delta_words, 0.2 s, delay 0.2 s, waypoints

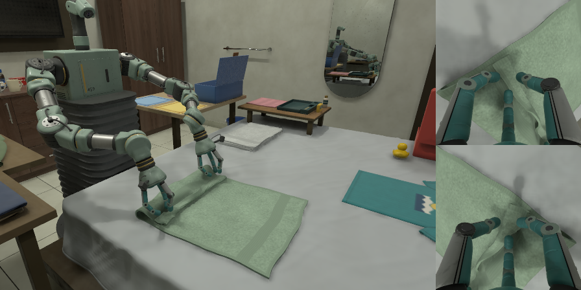R -181 547 789, 36 91 -22, -78 42 47, 34, tips 0 -24 147, 21 13 146, -22 14 146. L -15 545 1060, 36 91 -22, 77 -42 -47, 33, tips 0 24 147, 22 -13 147, -21 -12 147. Base. Camera 597, 0 37 93, 100 0 0

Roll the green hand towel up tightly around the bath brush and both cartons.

R left 40 up 68 away 83 tipaway 10 tipleft 15 open 97t500447500i545526501m455525500 L left 92 up 68 near 4 tipaway 9 tipleft 16 open 94t500551499i544475500m455474500 B500500500
